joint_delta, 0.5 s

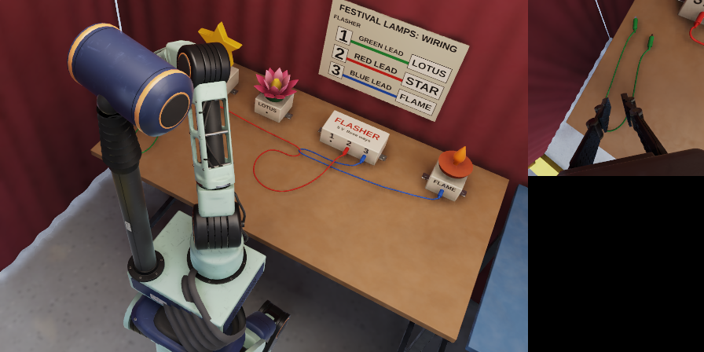R joints -36 29 24 106 -24 30 31, 350 467 88, 19 27 -94, 70 -71 -7, 27. Torso joints 244. Base. Camera -525 -355 1273, 57 26 -78, 49 -87 7

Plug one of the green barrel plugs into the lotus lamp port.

R477564400391504508622500 B500500500
